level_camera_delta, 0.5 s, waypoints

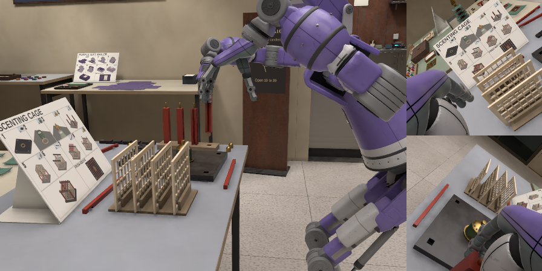R 16 269 1604, 0 100 0, -26 0 -96, 20, tips 15 28 125, 24 63 126, 6 64 125, -10 41 59. L 59 155 971, 0 100 0, 98 0 -21, 96, tips 15 12 123, 21 -106 124, 4 -106 125, -13 -107 122. Base. Camera 481, -1 25 97, 100 2 0

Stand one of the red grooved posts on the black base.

R524477408500500500485t501508498i499496499m501498500r500501498 L500501500 B500500500
